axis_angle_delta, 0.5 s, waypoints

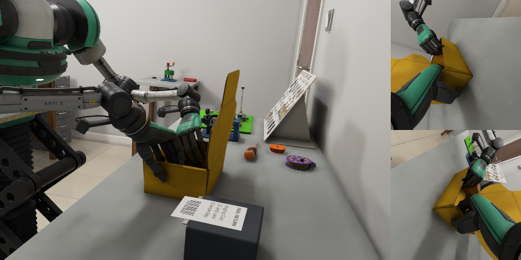R 502 -109 53, 44 -1 -90, 3 100 0, 6, tips 16 40 123, 21 60 125, 4 61 125, -12 61 122, -28 60 110. L 516 107 20, 43 -16 -89, 8 99 -13, 5, tips 14 -39 123, 21 -59 125, 4 -60 125, -13 -61 122, -28 -61 110. Base. Camera 714 -755 344, -22 94 -26, 97 24 8

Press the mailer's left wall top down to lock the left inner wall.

right position: 0.0 -0.2 -0.5; rotation: -0.21 0.95 -0.23 0.7; gripper: 0.0; thumb: 0.3 0.6 -0.2; index: 0.0 -0.7 -0.2; middle: 0.0 -0.3 -0.1; ring: 0.0 -0.2 0.0; little: 0.1 -0.3 0.0
left position: 0.0 0.1 -1.8; rotation: 0.91 0.41 0.03 0.5; gripper: 0.0; thumb: 0.2 -0.8 -0.3; index: 0.0 0.3 -0.1; middle: 0.0 0.3 -0.1; ring: 0.0 0.1 0.0; little: 0.1 0.2 0.0
base: 0.0 0.0 0.0
